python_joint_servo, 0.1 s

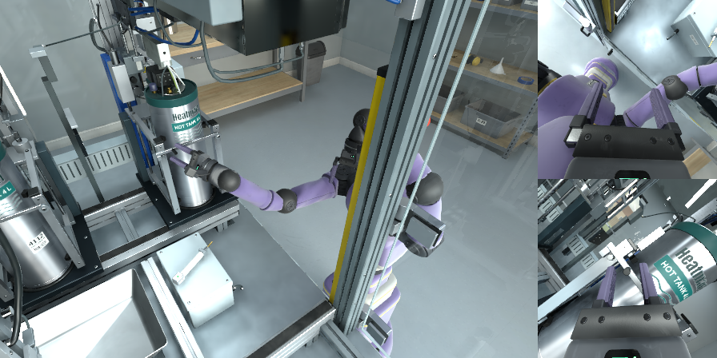R joints 94 5 14 50 -82 -43 -22, 555 -389 1236, 49 -82 28, -50 -1 86, 34. L joints 168 3 -83 76 135 -115 117, 214 -30 1199, 37 14 -92, 56 -82 10, 68. Torso joints 264. Camera 784 412 1798, -44 -63 -65, -82 58 -1
right.servo_j([1.636, 0.091, 0.241, 0.880, -1.424, -0.752, -0.392])
right.gripper.move(0.034)
left.servo_j([2.934, 0.050, -1.450, 1.323, 2.354, -2.012, 2.041])
left.gripper.move(0.068)
torso.move(0.264)

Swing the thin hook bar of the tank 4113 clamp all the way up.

right.servo_j([1.655, 0.103, 0.236, 0.842, -1.431, -0.741, -0.374])
left.servo_j([2.934, 0.052, -1.450, 1.324, 2.355, -2.013, 2.041])
